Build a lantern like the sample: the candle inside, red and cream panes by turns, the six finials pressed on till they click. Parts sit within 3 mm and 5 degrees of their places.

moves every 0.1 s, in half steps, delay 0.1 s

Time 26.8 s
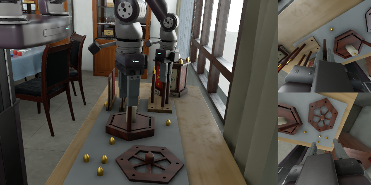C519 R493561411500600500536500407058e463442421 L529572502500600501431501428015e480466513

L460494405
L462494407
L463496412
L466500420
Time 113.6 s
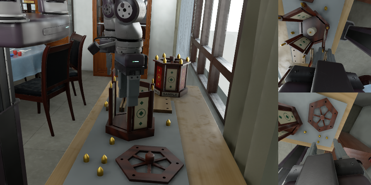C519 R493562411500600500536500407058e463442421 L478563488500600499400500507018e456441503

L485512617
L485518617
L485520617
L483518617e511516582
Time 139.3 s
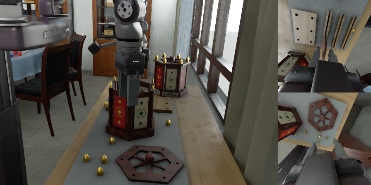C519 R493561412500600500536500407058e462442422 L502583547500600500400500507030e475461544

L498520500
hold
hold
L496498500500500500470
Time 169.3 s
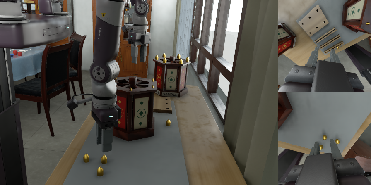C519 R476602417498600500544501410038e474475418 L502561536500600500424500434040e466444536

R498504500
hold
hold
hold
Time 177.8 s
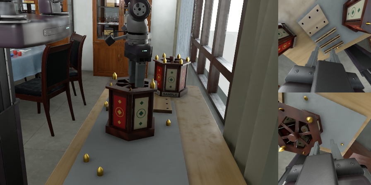C519 R496562447500600501544501410038e466442446 L502561537500600500424499434040e466444536

R421562447
R424568454
R426572456498500500500
R429574452e527564455 Le500502500
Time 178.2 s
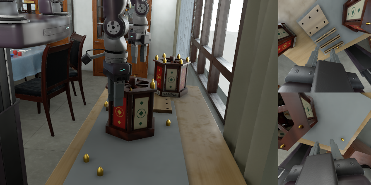C519 R480575436500600501544501410038e468448438 L502561537500600500424499434040e466444536

R433572449
R439568445
R450564444498500500500
R459558451
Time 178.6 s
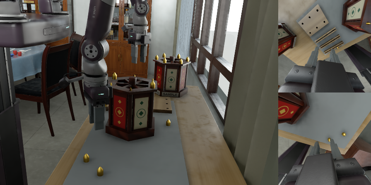C519 R468590426500600501544501410038e472462426 L502562537500600500424499434040e466444536

R470554461
R481546474
R489540487498500502500
R494526495
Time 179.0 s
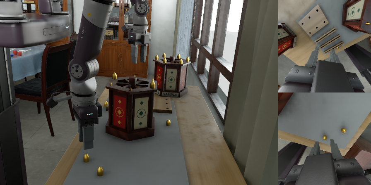C519 R462600419500600501544501410038e472474415 L502561536500600500424500434040e466444536

R498512500
R498504500
hold
hold
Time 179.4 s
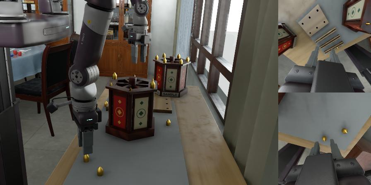C519 R462604418499600500544500410038e472478415 L502562537500600500424500434040e466444536

hold
R502518502
R504538504
R502544504
R500536502
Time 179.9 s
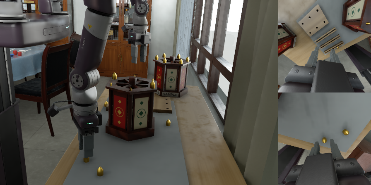C519 R462607418499600500544500410038e473482415 L502561537500600500424500434040e466444536

R498520502
hold
hold
R498498500500500500470
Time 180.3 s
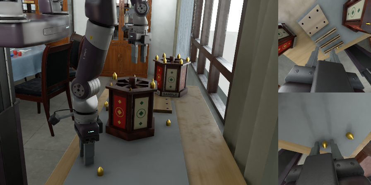C519 R463613419499600500544500410038e473487415 L502561536500600500424500434040e466444536

hold
hold
hold
hold
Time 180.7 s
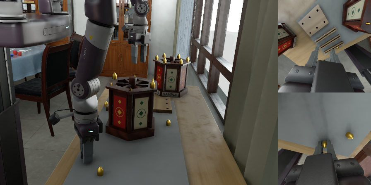C519 R463613419499600500544500410017e473487415 L502561537500600500424500434040e466444536

hold
R501476510502500498500
R504450521
R508428537500500498500
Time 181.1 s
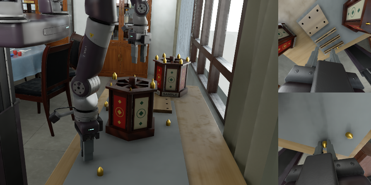C519 R463610420499600500544501410017e473486416 L502561536500600500424500434040e466444536

R513416552500500498500
R516410560
R516408562
R516410560
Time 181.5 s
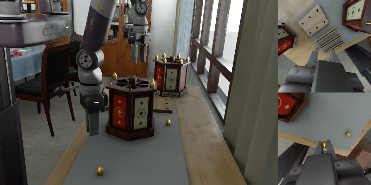C519 R466593430501600500544499410017e474469427 L502562537500600500424500434040e466444536

R516410560
R517412562
R519416562
R515440552
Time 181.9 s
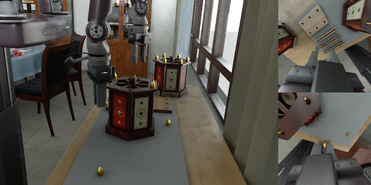C519 R470575442501600500544499410017e469450441 L502562537500600500424500434040e466444536

R510462539
R509474533
R509476531
R507478533
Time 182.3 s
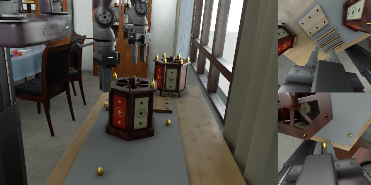C519 R473567451500600500544500410017e463441449 L502562537500600500424500434040e466444536

R505482531
R505484531
R505486533
R505488533502500500500
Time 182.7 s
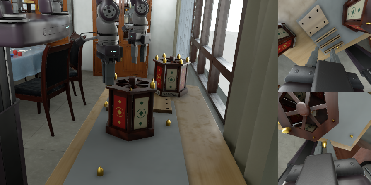C519 R474564456500600500544500410017e461438453 L502562537500600500424500434040e466444536

R505490531
R505492531
R507496533
R505500531
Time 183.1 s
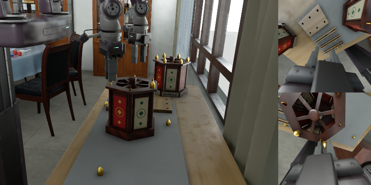C519 R476562464500600500544500410017e459437458 L502562537500600500424500434040e466444536

R502504518
R500504504
R498502498
hold
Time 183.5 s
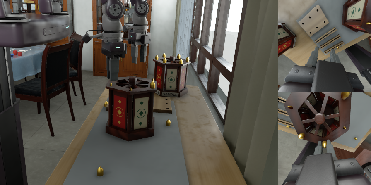C519 R477563467500600501544501410017e460438461 L502562537500600500424499434040e466444536

hold
hold
hold
R494500499
R492502499
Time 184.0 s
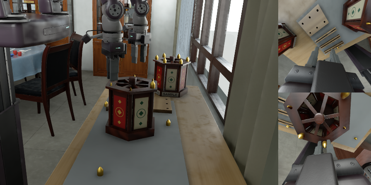C519 R477563467500600501544501410017e460438460 L502562537500600500424500434040e466444536

R492506497
R494508497500500502500
R496510498
R496510500
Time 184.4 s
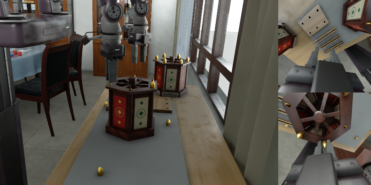C519 R476565467499600500544501410017e460439461 L502562537500600500424500434040e466444536

R496514500
R498518500
R498518498
R496520498
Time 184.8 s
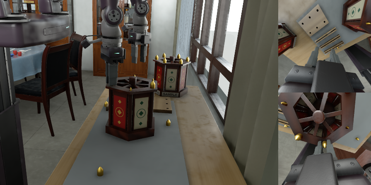C519 R476567467499600500544501410017e462442461 L502561537500600500424500434040e466444536

hold
R498516498500500500500
R498504498
R496498498
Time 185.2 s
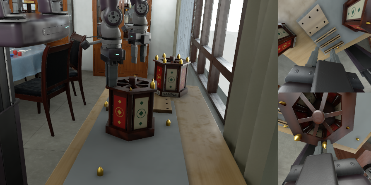C519 R476568467500600500544501410017e462443461 L501562537500600500424500434040e466445536

R496496500
hold
hold
hold
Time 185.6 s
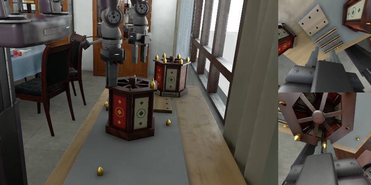C519 R476568467499600501544501410017e462443462 L502562537500600500424499434040e466444536

hold
hold
R498498498500500500510
R498498498500500500509
hold
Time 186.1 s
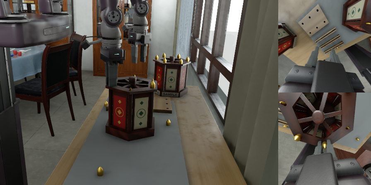C519 R476568467500600500544501410025e462443462 L502562537500600500424499434040e466444536

hold
R498492500
R498484500
R496474496
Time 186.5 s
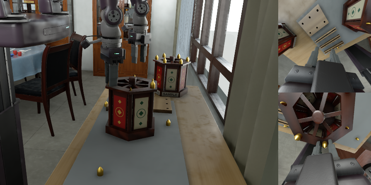C519 R476567467500600500544501410026e462442461 L502562537500600500424499434040e466444536

R497466492
R500466484
R499472474498500500500
R498482460
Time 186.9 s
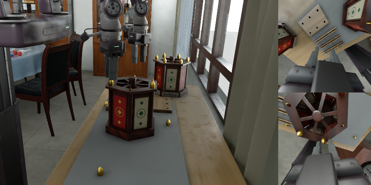C519 R476561464500600500544501410026e459437459 L502562537500600500424499434040e466444536

R500492448
R499506436500500500512
R500518428
R498534421
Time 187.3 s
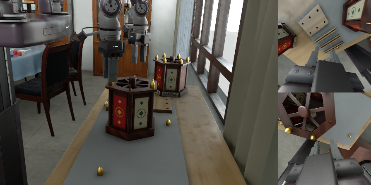C519 R476560453500600500544500410038e459435452 L502562537500600499424499434040e466444536

R499550417
R497566417498500500500
R497574419
R496578421
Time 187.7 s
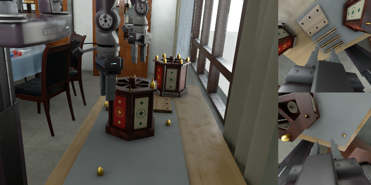C519 R476572437499600500544500410038e466443439 L502561537500600500424500434040e466444536

R498578421
R500572424
R500564426
R499556432
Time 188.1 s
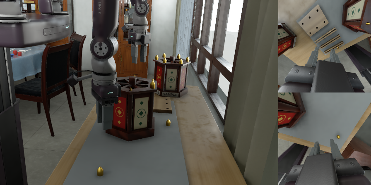C519 R475588421499600501544501410038e470459424 L502561537500600500424500434040e466444536

R499552438
R498546445498502500500
R497540451
R498532460e487538472 Le504502500
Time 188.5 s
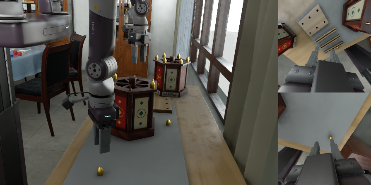C519 R475597410499600501544501410038e470470412 L502561536500600500424500434040e466444536

R499528470e490532479 Le506500501
R498520480e500524484
R497510490e505514490
R498504498e504508498
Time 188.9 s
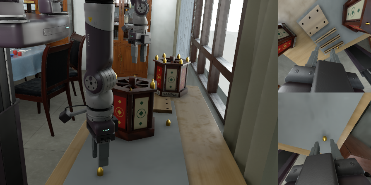C519 R475604403499600500543501410038e468477407 L502561536500600500424500434040e466444536

Re500504504
hold
R498498502
hold
R498498502500500502500
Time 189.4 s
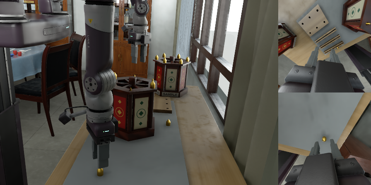C519 R475604403499600500543500410038e468477406 L502561536500600500424500434040e467444536

R498500502
R498518502502500500500e491522505 Le504502500
R498536504e491540507 Le504500500
R497540506
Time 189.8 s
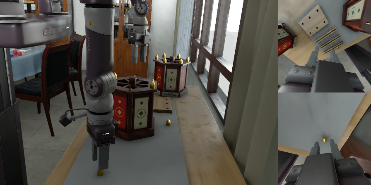C519 R475607403498600501543501410038e468479407 L502562536500600500424500434040e467444536

R498534504
R500520502
R498508500
hold
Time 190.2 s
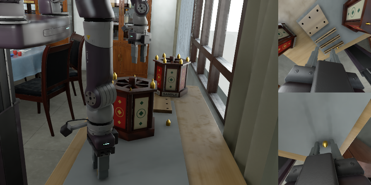C519 R475613403499600501543502410038e467487407 L502561536500600500424500434040e467444536

R498498500500498500470
hold
hold
hold
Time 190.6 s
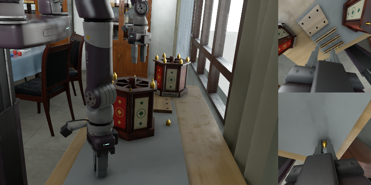C519 R475613403498600501544502410017e467487407 L502561536500600500424500434040e467444536

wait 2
R503472510498500498500
R508446521
R516424540498500498500e523426533 Le500502500
R524416555e523420549 Le498502500
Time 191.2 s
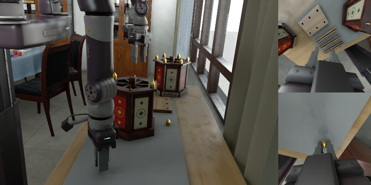C519 R476610404500600501544501410017e467482409 L502561536500600500424500434040e467444536

R529412565e514418562 Le498502500
R531414570
R529412569
R527412567
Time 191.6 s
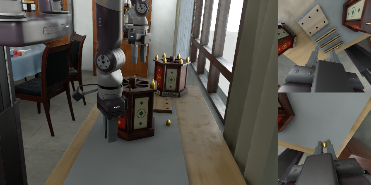C519 R482591417501600500544500410017e471465420 L502562537500600500424499434040e466444536

R527412569
R526416573
R523424583
R524434591
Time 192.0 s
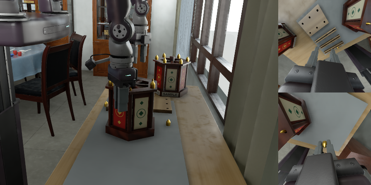C519 R488573431500600499544499410017e468449434 L502562537500600500424500434040e466444536

R522450593
R523462587
R517480570
R511492549504500500500
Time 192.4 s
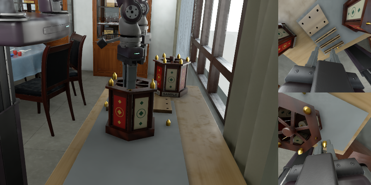C519 R492563447500600499544499410017e464442447 L502562537500600500424500434040e466444536

R503502526
R499504508
R498504500
hold
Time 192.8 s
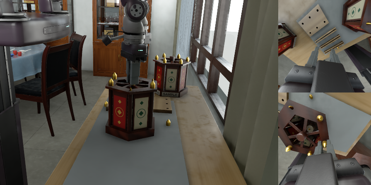C519 R495563456500600500544501410017e465443451 L502562537500600500424500434040e466444536

hold
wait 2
R496498498
R492500497500502502500
R488502497
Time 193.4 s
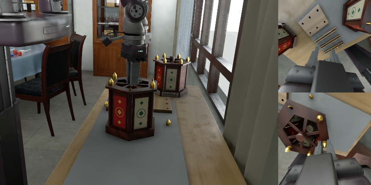C519 R495563455500600501544501410017e465443450 L502562537500600500424500434040e466444536

R490506497
R494508497
R496510498
R498510500
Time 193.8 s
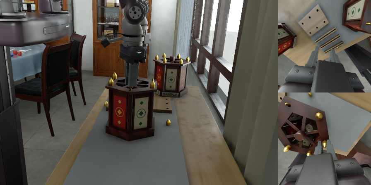C519 R493564455499600500543501410017e465444450 L502562537500600500424500434040e466444536

R498510500
R498508500
hold
R498500500500500500510
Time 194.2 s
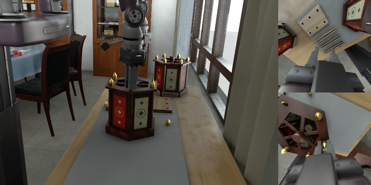C519 R493567455499600500543501410017e466446451 L502562537500600500424500434040e466444536

R498498500500500500509
hold
hold
hold
hold
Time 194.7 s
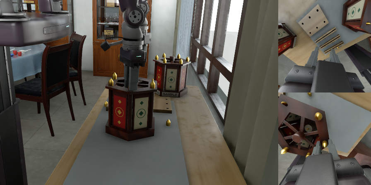C519 R494567455499600500543501410026e466446451 L502562537500600500424500434040e466444536

hold
hold
R496500498
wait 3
R498486500e488496497 Le494506499
R500476500
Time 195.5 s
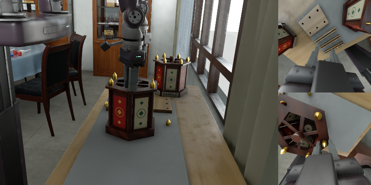C519 R493567455499600500543501410026e466446450 L502562537500600500424500434040e466444536

R500468500
R500468500500500500474
R498482500
R498496500
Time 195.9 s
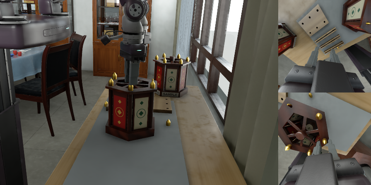C519 R494562455499600500543501410011e463442450 L502561537500600500424500434040e465444536

R498506500
R498512500
R496514500
R494516499
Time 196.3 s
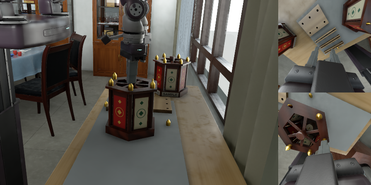C519 R494562455499600500543501410000e463443450 L502562537500600500424500434040e466445536

hold
hold
hold
R496514498
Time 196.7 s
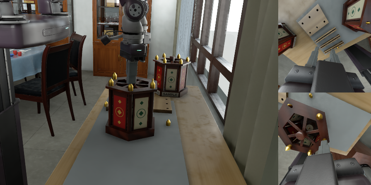C519 R494562455499600500543501410000e464443450 L501562537500600500424500434040e466445536

hold
L500498498500500498497
R494500497 L510512485
R495484493 L523528468502502500500
